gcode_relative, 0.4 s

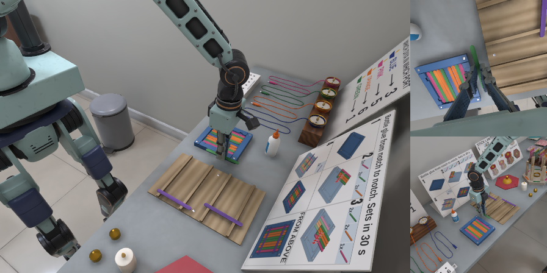R 507 319 53, 0 -1 -100, 14 -99 1, 9. Base. Camera 762 -125 606, -42 58 -69, 79 61 3

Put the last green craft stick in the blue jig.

G91 G1 X-39.1 Y64.8 Z-7.6 A-0.1 B-0.1 C-0.5 S6.8
